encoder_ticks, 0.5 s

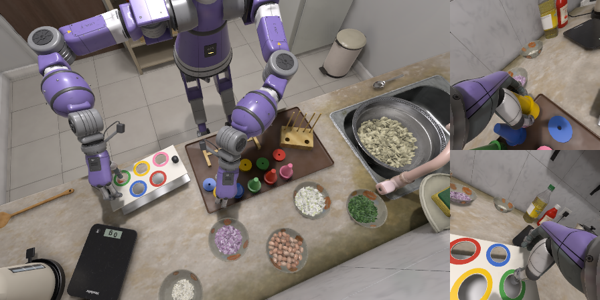R joints 75 91 -65 107 61 -46 45, 473 -460 141, 11 1 -99, 96 -25 11, 51, tips 15 14 125, 24 80 126, 6 80 125, -10 40 66. L joints 95 -3 -85 55 -123 57 -132, 594 -154 84, -9 -11 -99, -94 33 5, 33, tips 15 -22 124, 24 -70 125, 6 -70 125, -10 -43 56. Torso joints 493. Base. Camera 806 -199 855, -42 13 -90, 34 94 -2
2896,3079,1308,3267,2740,1522,2558,51,15,14,125,24,80,126,6,80,125,-10,40,66,3128,2009,1079,2675,652,2700,544,33,15,-22,124,24,-70,125,6,-70,125,-10,-43,56,493,0,0,2048

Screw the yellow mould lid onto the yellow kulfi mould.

2907,2967,1339,3389,2662,1389,2619,63,15,7,124,24,86,126,6,86,125,-10,40,66,3120,2173,1203,2818,860,2780,742,18,18,-51,115,22,-54,121,5,-54,120,-10,-44,56,493,0,0,2048
